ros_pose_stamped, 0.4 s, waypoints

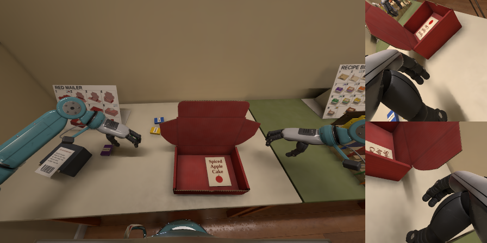R 398 -381 118, 5 5 -100, 64 77 7, 59, tips 15 10 124, 21 84 125, 4 84 125. L 424 231 109, 4 -1 -100, -1 100 -1, 63, tips 16 -8 125, 21 -86 126, 4 -86 125. Base. Head 0 48. Camera 138 0 566, 67 0 -74, 0 -100 0
right_pose: {position: {x: 0.3981, y: -0.3814, z: 0.1180}, orientation: {x: 0.340, y: 0.940, z: 0.031, w: 0.013}}
right_gripper: {position: 0.0594}
right_thumb: {thumb_x: 0.0147, thumb_y: 0.0097, thumb_z: 0.1242}
right_index: {index_x: 0.0209, index_y: 0.0845, index_z: 0.1253}
right_middle: {middle_x: 0.0043, middle_y: 0.0837, middle_z: 0.1247}
left_pose: {position: {x: 0.4242, y: 0.2315, z: 0.1091}, orientation: {x: -0.004, y: 1.000, z: -0.007, w: 0.018}}
left_gripper: {position: 0.0631}
left_thumb: {thumb_x: 0.0155, thumb_y: -0.0081, thumb_z: 0.1246}
left_index: {index_x: 0.0209, index_y: -0.0862, index_z: 0.1255}
left_middle: {middle_x: 0.0042, middle_y: -0.0862, middle_z: 0.1253}
base: {forward: 0.0000, left: 0.0000, turn_left: 0.000}
head: {pan: -0.001, tilt: 0.837}

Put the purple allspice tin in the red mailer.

right_pose: {position: {x: 0.3982, y: -0.3814, z: 0.1180}, orientation: {x: 0.340, y: 0.940, z: 0.031, w: 0.013}}
right_gripper: {position: 0.0596}
right_thumb: {thumb_x: 0.0148, thumb_y: 0.0094, thumb_z: 0.1242}
right_index: {index_x: 0.0210, index_y: 0.0843, index_z: 0.1253}
right_middle: {middle_x: 0.0043, middle_y: 0.0839, middle_z: 0.1248}
left_pose: {position: {x: 0.4498, y: 0.3687, z: 0.0718}, orientation: {x: 0.005, y: 1.000, z: -0.005, w: 0.018}}
left_gripper: {position: 0.0628}
left_thumb: {thumb_x: 0.0155, thumb_y: -0.0079, thumb_z: 0.1246}
left_index: {index_x: 0.0209, index_y: -0.0867, index_z: 0.1256}
left_middle: {middle_x: 0.0041, middle_y: -0.0860, middle_z: 0.1252}
base: {forward: -0.0002, left: -0.0002, turn_left: 0.000}
head: {pan: -0.003, tilt: 0.839}
